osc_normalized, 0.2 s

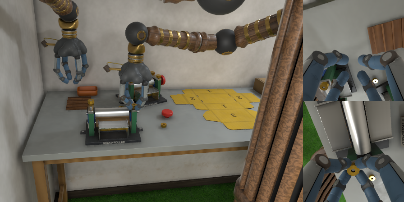R 417 344 139, 0 0 -100, 36 -93 0, 19, tips 0 -20 178, 19 -1 178, 0 19 178, -20 0 178. L 631 559 189, 1 0 -100, 94 35 1, 34, tips 0 26 178, 27 0 179, 0 -27 178, -26 0 179. Base. Camera -489 649 594, 84 -35 -41, -36 -93 6

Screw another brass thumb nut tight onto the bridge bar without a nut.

[0.000, 0.000, 0.000, 0.000, 0.000, 0.000, 0.95, 0.000, -0.064, 0.043, 0.087, -0.010, 0.062, 0.007, 0.103, 0.063, -0.101, 0.000, 0.065, 0.000, 0.000, 0.000, 0.000, 0.000, 0.000, 0.65, 0.000, 0.000, 0.000, 0.000, 0.000, 0.000, 0.000, 0.000, 0.000, 0.000, 0.000, 0.000, 0.000, 0.000, 0.000]
